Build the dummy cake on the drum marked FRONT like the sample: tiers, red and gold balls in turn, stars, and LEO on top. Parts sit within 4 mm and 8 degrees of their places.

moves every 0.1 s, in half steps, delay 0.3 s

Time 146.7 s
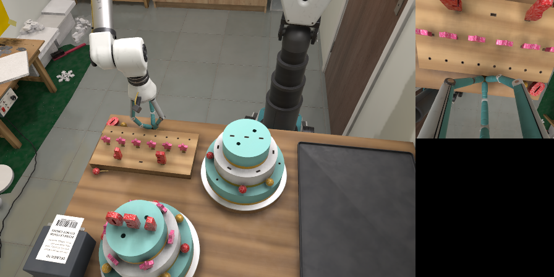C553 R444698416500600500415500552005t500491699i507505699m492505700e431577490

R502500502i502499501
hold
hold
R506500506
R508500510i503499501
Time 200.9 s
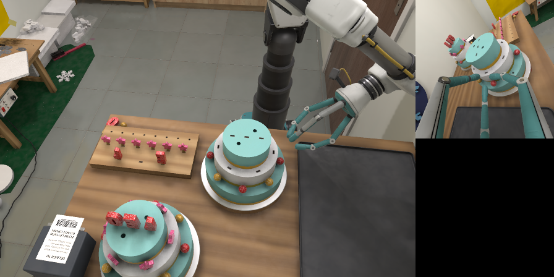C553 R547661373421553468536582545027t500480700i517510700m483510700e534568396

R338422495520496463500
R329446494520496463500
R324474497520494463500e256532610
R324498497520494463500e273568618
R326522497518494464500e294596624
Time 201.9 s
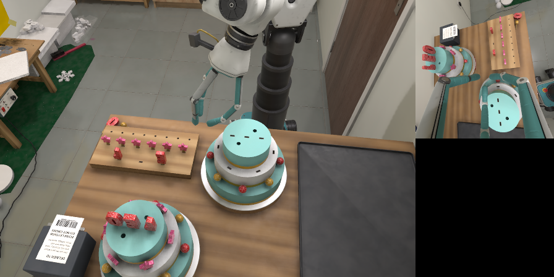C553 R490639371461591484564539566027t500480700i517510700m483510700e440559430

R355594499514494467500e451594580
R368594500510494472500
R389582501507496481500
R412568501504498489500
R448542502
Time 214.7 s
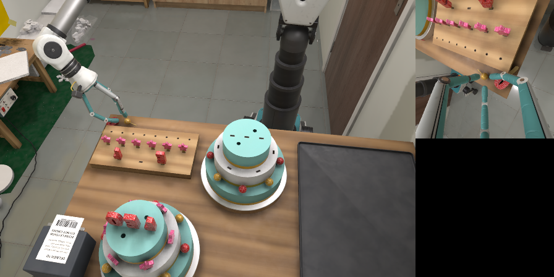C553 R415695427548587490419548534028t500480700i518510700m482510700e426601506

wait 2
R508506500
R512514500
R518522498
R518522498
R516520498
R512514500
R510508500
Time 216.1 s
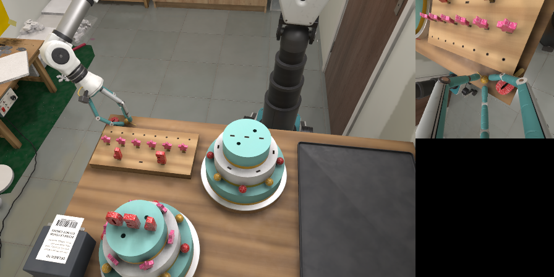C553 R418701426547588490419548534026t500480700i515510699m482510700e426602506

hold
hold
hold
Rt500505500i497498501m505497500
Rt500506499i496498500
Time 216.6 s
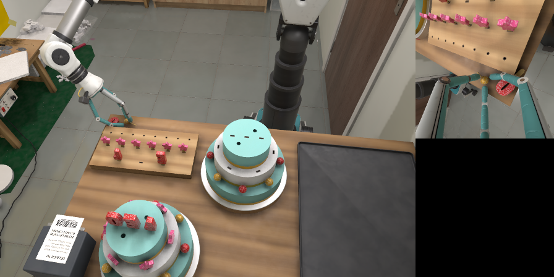C553 R419701426547588490419548534028t500480700i518510699m482510700e426602506

Rt500506500i496498500m505497500
Rt500501500i495497500m501499500
Ri495497500m501499499
Ri499500500
Rt500506498i496498498m508496497
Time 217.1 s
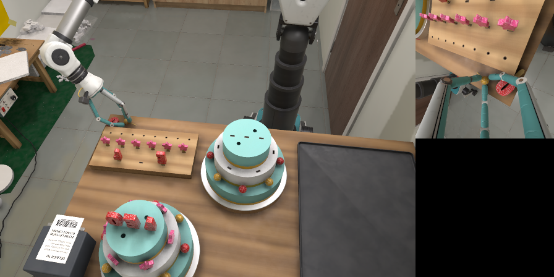C553 R419701426547588490419548534020t500485700i515509700m486508700e426602506

Rt500510497i492496496m511494496
R504494502
R504488502t500507498i491495497m509494497
R504474502
R506454502i492494497m510493497
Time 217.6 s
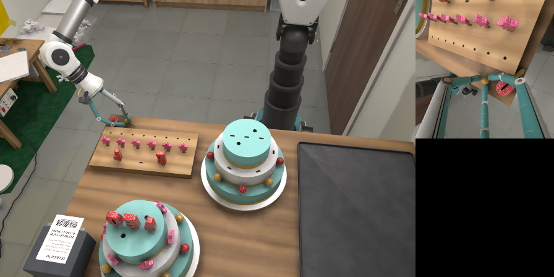C553 R419701426547588490419548534017t500486699i513508700m487508699e426602506

R518434500498498504500
R546418498492492510500t500507498i491495497
R582412499488486520500t500508498
R618412497480478532500
R642420495476472542500
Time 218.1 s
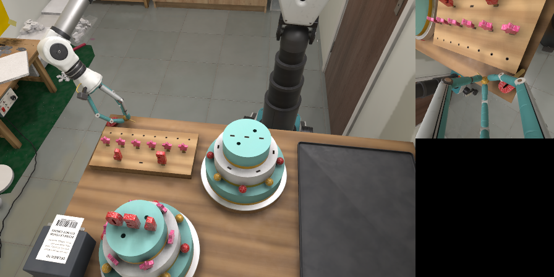C553 R419695426547588490419547534015t500486699i513507699m488507699e426601508

R658430491476468546500
R664440487478466548500i491494496m510493496
R668448484478466548500t500507497
R670456482480466548500
R670464478482466548500t500508497
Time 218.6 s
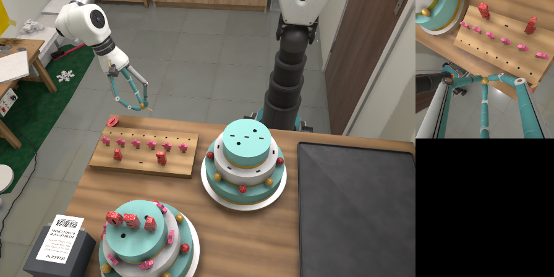C553 R437681425531594485408534518014t500487699i512507699m488507700e428597524

R670470472486466550500
R670478466488466552500i491494497m511493496
R666482461490468552500
R656484459492470550500i490494496
R648486459494472548500
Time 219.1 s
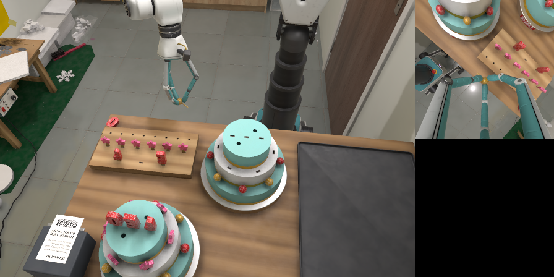C553 R469672420502597475400500492013t500487699i512507699m488507699e426595513

R640486459496474546500
R636486459498474546500
R636486457498476546500
R640486453500474548500
R644488447502476548500
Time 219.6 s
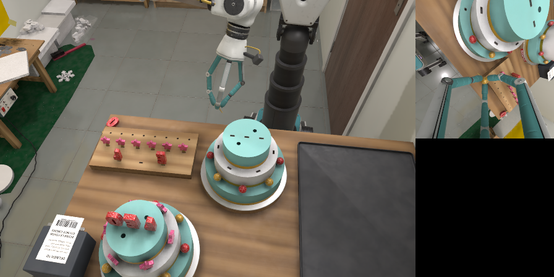C553 R502669410472590466413462471013t500487699i512506699m489507699e438592459

R647494441504478546500e755384374
R635504439504480540500e767332418
R596516443502486530500e716346460
R554530450500492518500e638418487
R512542462
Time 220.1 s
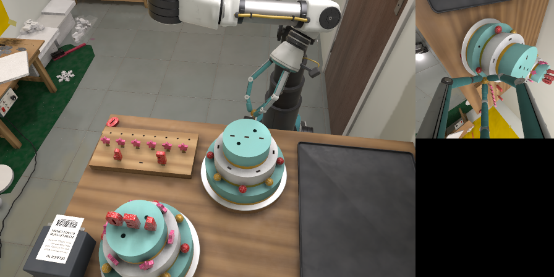C553 R528666399450577460436437457013t500488699i511506698m489506699e480587419

R490540474
R488528488
hold
R500504502500500500500
hold
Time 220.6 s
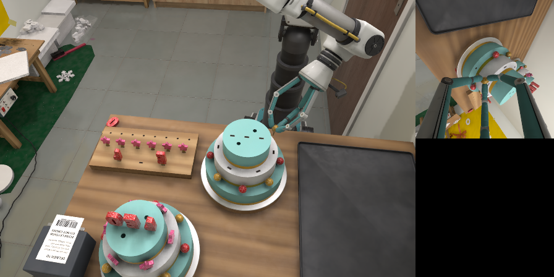C553 R540671389442569458449428453012t500488699i511506698m489506699e509569414

hold
hold
hold
hold
R502498500
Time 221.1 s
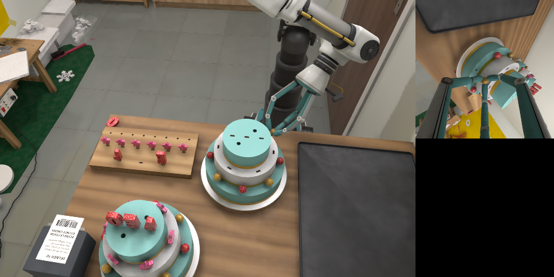C553 R538673388442570457448429453012t500488699i511506698m489506699e509570413

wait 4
R502500500500500502500m510492496
R502504500498500502500
R500506500498500504500
R500508500
R502506500498500504500
R502506500498500504500
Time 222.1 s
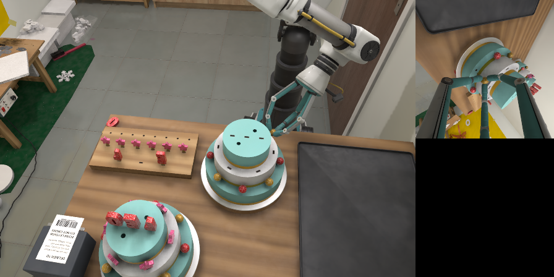C553 R538674388442569457449428453012t500488699i511506698m489506699e509570413

R502506500
R500506500
R500506500
R498504500
R498504502i491494497
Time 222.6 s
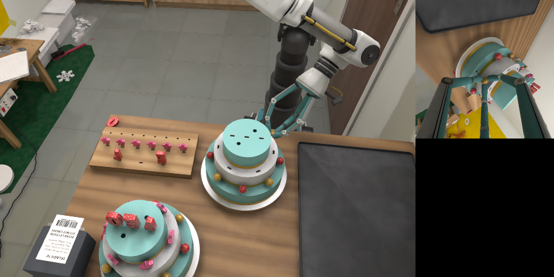C553 R538675388440567456451426454012t500488699i511506698m489506699e511572412

Rm511493496
R502502502
R504502500
R506504500
hold
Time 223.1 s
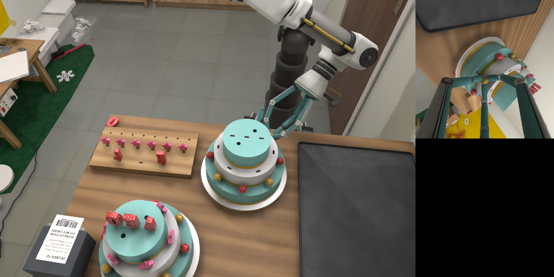C553 R537677388440567456451426454012t500488699i511506699m489506699e511573412

R502498500
R502498500
hold
hold
hold
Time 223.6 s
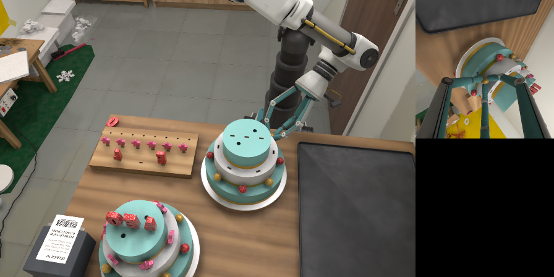C553 R538677387440567456451426454012t500488698i512506699m489507699e511573412

R502500502
R504502502
R504500502i489494496m510491495
R504498502
R504498502
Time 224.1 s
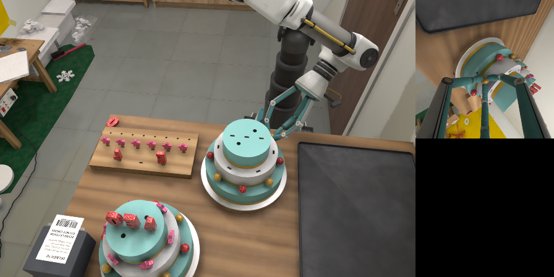C553 R537677387440567456451426454012t500488698i512506699m490507699e511573412

R506498502
hold
R504498502
hold
hold
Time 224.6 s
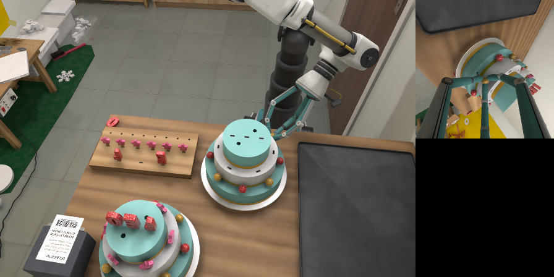C553 R538677387440567456451426454012t500488698i512506699m490507699e512573412

Ri489496496m509491496
hold
hold
hold
hold
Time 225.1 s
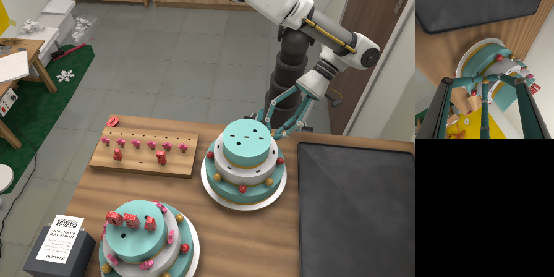C553 R538677388440567456451426454012t500488698i512506699m490507699e512573412

R502498502
R502496500
R500496500
hold
R500498498
Rt500505499i492496497m508493497
Rt500504499i494497497m507494497
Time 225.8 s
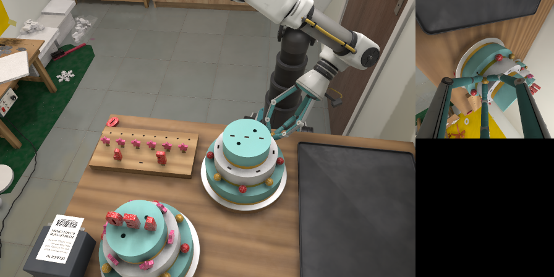C553 R538676388440567456451426454012t500488698i511506698m489506699e512573412

R502500500i494497498m507495497
Ri495497498
R502500502
hold
hold
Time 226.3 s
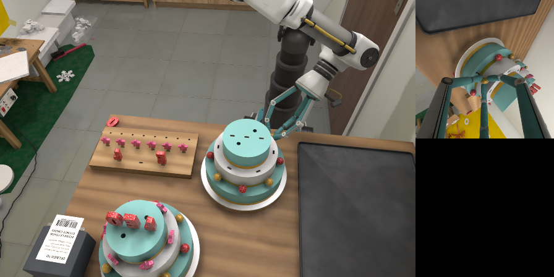C553 R538676387440567456451426454013t500487699i511507698m488505699e511573412

hold
hold
Ri495495498m508496497
hold
hold
hold
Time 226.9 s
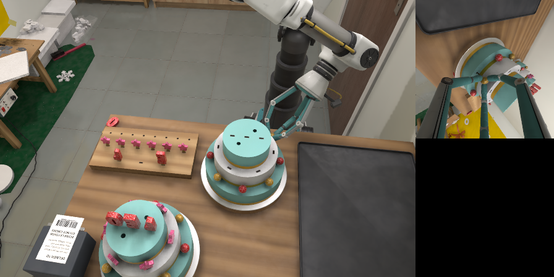C553 R538677387440567456451426454013t500487699i511507698m488505699e511573412

R504500502
R504502502
Rt500507498i493495497
R504502502i492495497m508494497
R502502502
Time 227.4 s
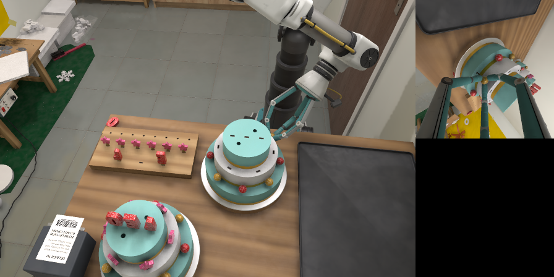C553 R538677387440567456451426454014t500487699i512506699m489506699e511573412

hold
R500502502m509494497
Ri491495497
R500502500t500508498
Ri491494496m509493496
